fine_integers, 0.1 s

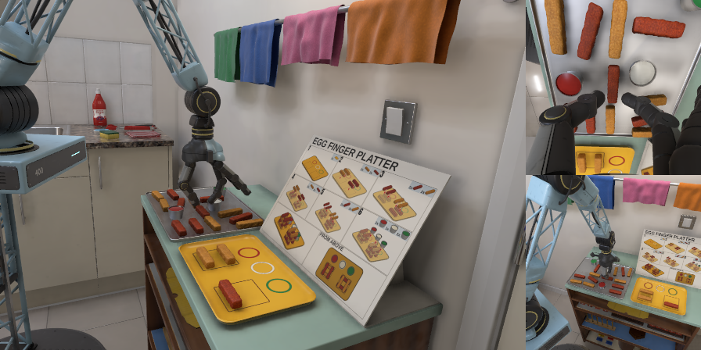R 569 53 920, 2 1 -100, 91 41 2, 26, tips 0 -26 176, 30 125 157, 0 23 178, -30 125 157. Camera 673 -961 1277, 6 96 -27, 100 -5 5
56949,5314,92003,16933,26280,256,2579,0,-2565,17602,3034,12467,15680,0,2345,17780,-3034,12481,15654

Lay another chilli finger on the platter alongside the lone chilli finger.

56919,5245,92020,16921,26291,248,2553,0,-2579,17596,3034,12475,15672,0,2276,17769,-3034,12488,15645
